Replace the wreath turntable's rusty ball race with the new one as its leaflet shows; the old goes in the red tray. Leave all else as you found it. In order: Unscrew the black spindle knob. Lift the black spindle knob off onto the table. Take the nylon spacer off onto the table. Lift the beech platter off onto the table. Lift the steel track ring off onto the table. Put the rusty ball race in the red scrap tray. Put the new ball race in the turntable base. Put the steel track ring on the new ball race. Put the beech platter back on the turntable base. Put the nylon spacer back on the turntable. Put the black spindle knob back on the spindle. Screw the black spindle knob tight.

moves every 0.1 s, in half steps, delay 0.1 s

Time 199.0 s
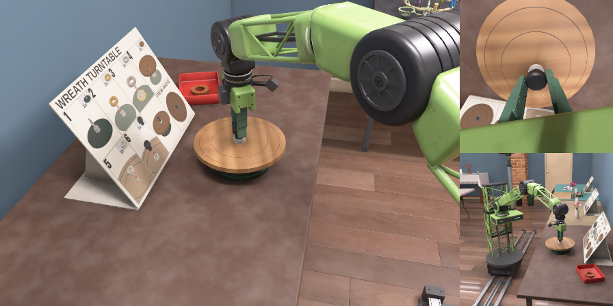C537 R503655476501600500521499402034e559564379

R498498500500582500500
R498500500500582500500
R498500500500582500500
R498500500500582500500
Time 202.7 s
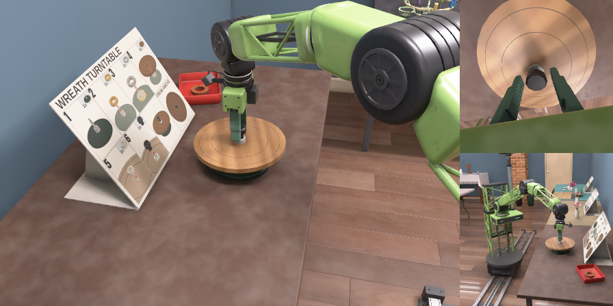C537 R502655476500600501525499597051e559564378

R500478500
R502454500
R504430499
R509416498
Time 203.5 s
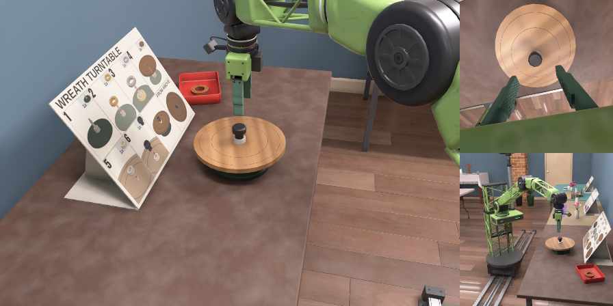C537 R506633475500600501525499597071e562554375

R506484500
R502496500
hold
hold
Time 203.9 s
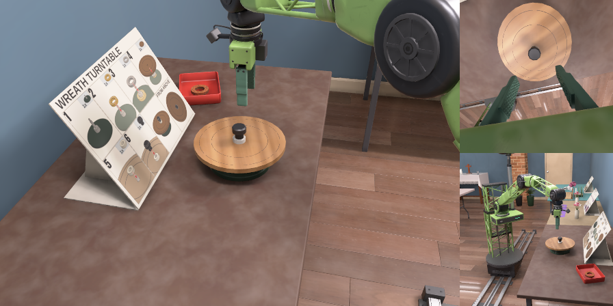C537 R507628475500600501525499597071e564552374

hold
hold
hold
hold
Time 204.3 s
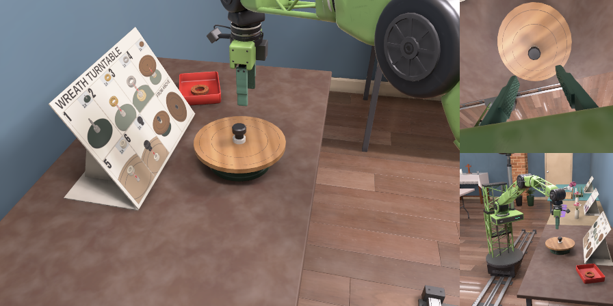C537 R507628475500600501525499597071e564552374

hold
hold
hold
hold
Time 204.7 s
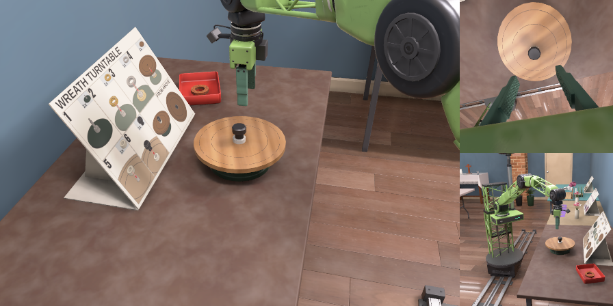C537 R507628475500600501525499597071e564552374

done
